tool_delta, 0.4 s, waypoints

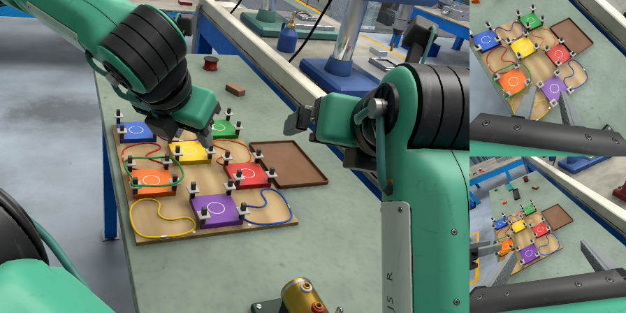R 165 231 464, -4 56 83, 100 6 0, 110. L -20 309 560, 27 77 57, 91 0 -42, 40. Camera 488, 8 52 85, 99 -15 0

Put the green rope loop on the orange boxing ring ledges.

done
